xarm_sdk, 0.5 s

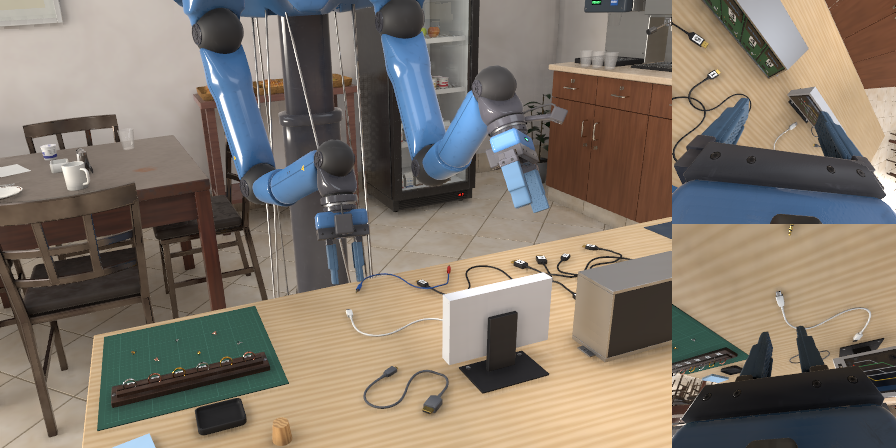R 550 -7 85, 42 0 -91, 0 100 0, 36. L 622 312 222, 56 10 -82, 67 -64 38, 94. Camera 1537 -132 566, -93 10 -35, 13 99 -6
right.set_servo_cartesian([550.4, -7.0, 84.5, -179.9, 25.0, 179.8])
right.set_gripper_position(323)
left.set_servo_cartesian([622.2, 312.1, 221.9, 155.1, -25.4, 57.5])
left.set_gripper_position(850)

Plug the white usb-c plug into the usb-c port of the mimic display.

right.set_servo_cartesian([549.8, -7.1, 49.7, -179.9, 25.0, 179.8])
left.set_servo_cartesian([621.7, 312.1, 186.4, 155.2, -25.4, 57.4])
